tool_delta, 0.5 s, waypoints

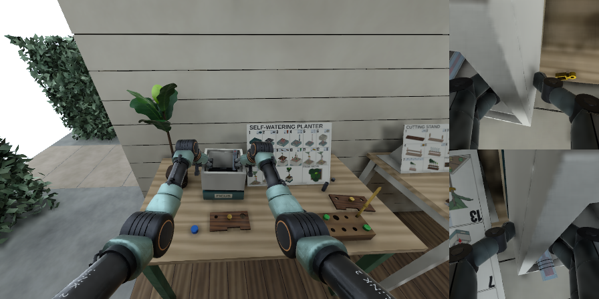R 90 554 643, -23 81 54, -97 -20 -12, 16, tips 0 -16 145, 12 16 146, -12 16 146. L -102 549 642, 18 83 53, -98 15 11, 15, tips 0 17 145, 12 -16 147, -12 -16 147. Base. Head 0 35. Camera 1504, 0 57 82, 100 0 0

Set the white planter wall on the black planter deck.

R500497502501499499485t500520491i500483494m500482492 L502500505501498499485t500478490i500520491m500519492 B500500500
